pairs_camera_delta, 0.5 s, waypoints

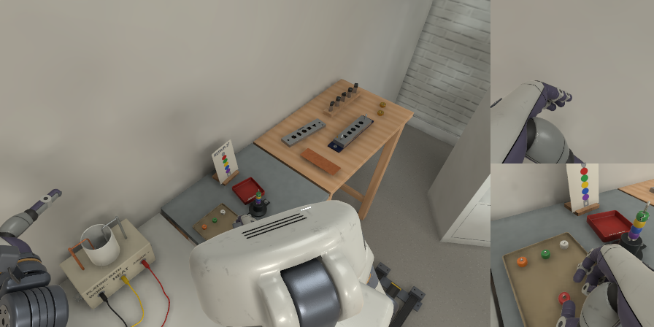R -42 247 1234, -56 54 63, 6 -73 68, 15, tips 17 26 106, 17 69 108, 6 44 74, -10 40 66, -21 39 59. L -387 47 613, 3 -70 71, 99 13 9, 96, tips 15 12 123, 21 -106 124, 4 -106 125, -13 -107 122, -28 -104 102. Base. Camera 1098, 0 -69 -73

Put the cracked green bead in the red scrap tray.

R: position x=+59 y=-93 z=-26 rotation rx=+2.0 ry=+0.7 rz=+0.7 grip=-1 thumb thumb_x=+0 thumb_y=+0 thumb_z=+0 index index_x=+0 index_y=-1 index_z=+0 middle middle_x=+0 middle_y=+0 middle_z=+0 ring ring_x=+0 ring_y=+0 ring_z=+0 little little_x=+1 little_y=+0 little_z=+0 | L: position x=+0 y=+0 z=+0
